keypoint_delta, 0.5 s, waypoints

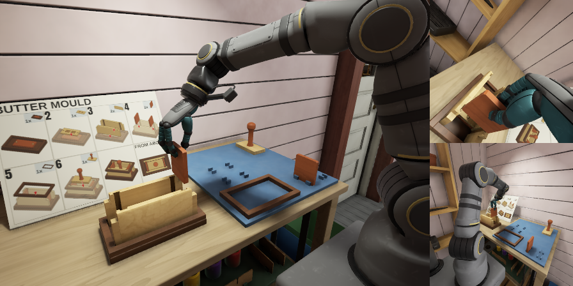R -82 204 488, 1 100 0, -84 1 -54, 6, tips 13 29 105, 18 48 106, 3 48 106. Base. Camera 382, 0 35 94, 100 0 0

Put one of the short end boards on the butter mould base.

R497504498492499498503499505t500508498i500495498m500498499 B500500500
